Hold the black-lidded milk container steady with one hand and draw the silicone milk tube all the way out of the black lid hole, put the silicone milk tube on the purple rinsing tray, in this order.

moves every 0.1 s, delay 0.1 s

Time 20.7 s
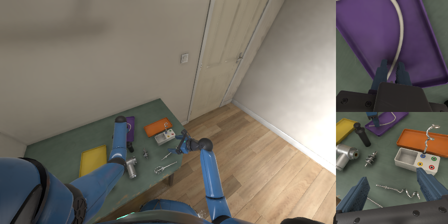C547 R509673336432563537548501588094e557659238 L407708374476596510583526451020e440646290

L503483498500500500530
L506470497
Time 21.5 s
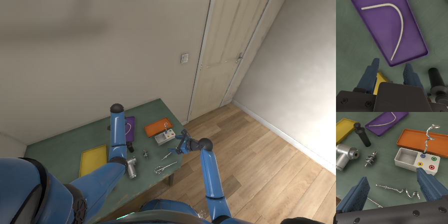C547 R509673336432563537548501588094e557659238 L412673372476596511583526451050e441645292

L502469499
L501483500
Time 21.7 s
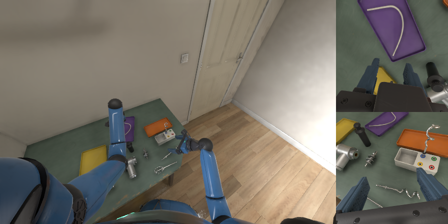C547 R509673336432563537548500588094e557659238 L413666372476596511583526451050e441644294

hold
L500499500
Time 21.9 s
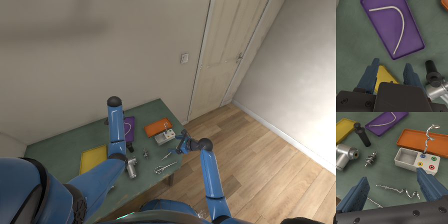C547 R509673336432563537548500588094e557659238 L413665372476596510583526451050e441643295

hold
hold
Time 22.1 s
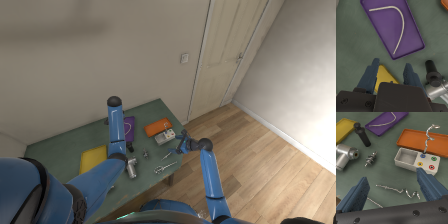C547 R509673336432563537548500588094e557659238 L413665372476596510583526451050e441643295

hold
hold
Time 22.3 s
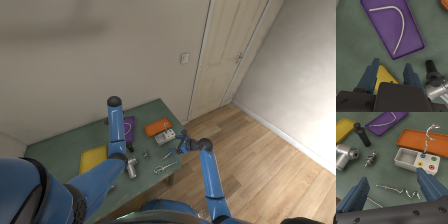C547 R509673336432563537548500588094e557659238 L413665372476596510583526451050e441643295

hold
hold
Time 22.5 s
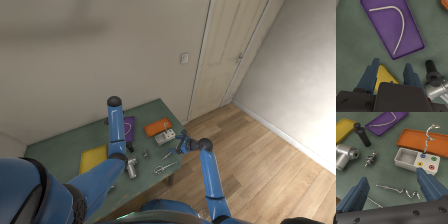C547 R509673336432563537548500588094e557659238 L413665372476596510583526451050e441643295

hold
hold
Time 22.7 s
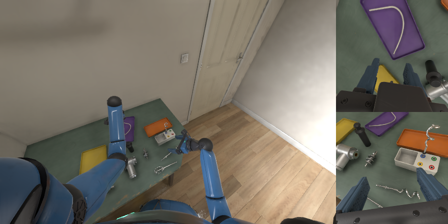C547 R509673336432563537548500588094e557659238 L413665372476596510583526451050e441643295

done
